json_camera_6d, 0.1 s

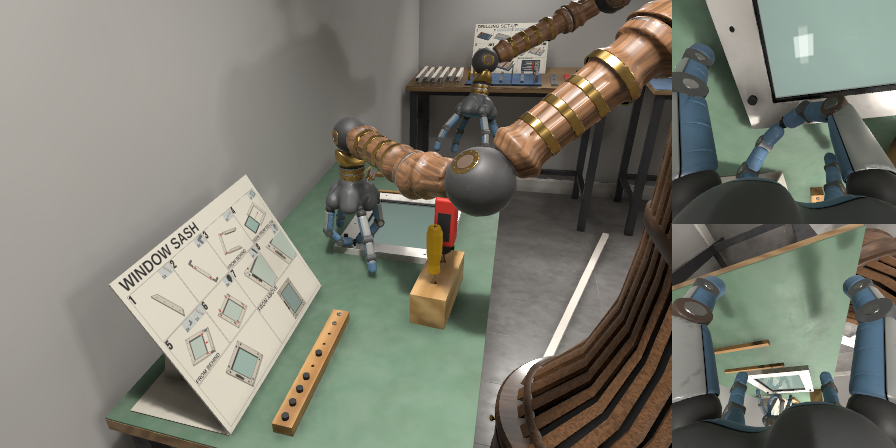R 435 -242 1656, -14 97 18, 19 21 -96, 195, tips 0 -109 179, 110 0 179, 0 110 179, -110 0 179. L 47 49 1262, 5 89 46, 95 -18 24, 7, tips 0 13 161, 121 0 174, 0 -14 162, -121 0 174. Base. Camera 653, -6 -89 -46
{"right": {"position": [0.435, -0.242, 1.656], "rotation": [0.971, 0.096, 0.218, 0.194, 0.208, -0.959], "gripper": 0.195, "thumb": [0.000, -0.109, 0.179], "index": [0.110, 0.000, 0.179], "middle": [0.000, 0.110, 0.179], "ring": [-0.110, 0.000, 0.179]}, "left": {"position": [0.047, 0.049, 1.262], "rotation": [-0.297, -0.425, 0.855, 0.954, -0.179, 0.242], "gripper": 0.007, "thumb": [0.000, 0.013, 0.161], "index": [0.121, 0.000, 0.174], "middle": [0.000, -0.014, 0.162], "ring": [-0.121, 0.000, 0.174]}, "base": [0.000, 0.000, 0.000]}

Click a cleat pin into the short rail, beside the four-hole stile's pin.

{"right": {"position": [0.435, -0.242, 1.656], "rotation": [0.971, 0.096, 0.218, 0.194, 0.208, -0.959], "gripper": 0.195, "thumb": [0.000, -0.109, 0.179], "index": [0.110, 0.000, 0.179], "middle": [0.000, 0.109, 0.179], "ring": [-0.109, 0.000, 0.179]}, "left": {"position": [0.048, 0.053, 1.265], "rotation": [-0.296, -0.424, 0.856, 0.954, -0.179, 0.241], "gripper": 0.000, "thumb": [0.000, 0.007, 0.158], "index": [0.119, 0.000, 0.175], "middle": [-0.001, -0.003, 0.155], "ring": [-0.118, 0.000, 0.176]}, "base": [0.000, 0.000, 0.000]}
